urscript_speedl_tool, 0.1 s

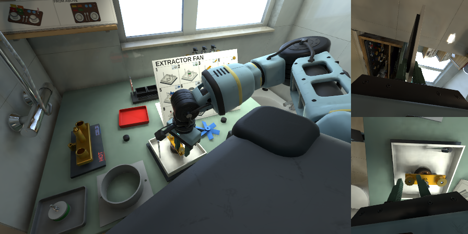R 25 490 346, 0 100 0, -72 0 70, 36. L -417 533 -183, -16 0 99, -1 -100 0, 16. Base. Head -39 43. Camera 557, 0 69 73, 100 0 0

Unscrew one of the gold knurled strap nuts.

speedl(in_tool([-0.003, -0.002, -0.006, 0.00, 0.00, 0.00]), a=5) # right
rq_move(255) # right
speedl(in_tool([0.000, 0.000, 0.000, 0.00, 0.00, 0.00]), a=5) # left
rq_move(255) # left
set_base([0.000, 0.000, 0.00])
set_head([0.00, 0.00])
